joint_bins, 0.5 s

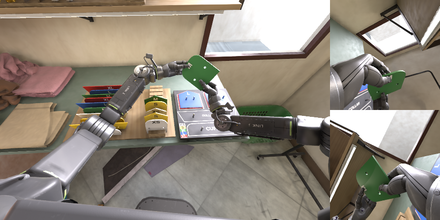R joints 76 46 -116 100 -64 -62 -115, 597 -121 216, 46 82 34, 87 -49 0, 0, tips 15 36 104, 18 47 107, 5 44 105, -10 40 103, -24 40 92. L joints 50 10 -35 62 -66 46 -144, 637 -55 266, -27 -93 24, -91 33 26, 1, tips 13 -31 105, 20 -45 105, 5 -45 105, -9 -36 47, -18 -36 42. Torso joints 718. Base. Head 4 51. Camera 131 5 582, 63 5 -78, 8 -100 0

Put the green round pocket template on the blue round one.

128 128 128 128 128 128 128 0 128 128 128 128 128 128 128 128 128 128 128 128 128 128 128 128 131 132 122 132 136 122 44 128 133 128 128 122 128 128 123 128 128 129 130 128 129 129 128 128 128 128 128 128
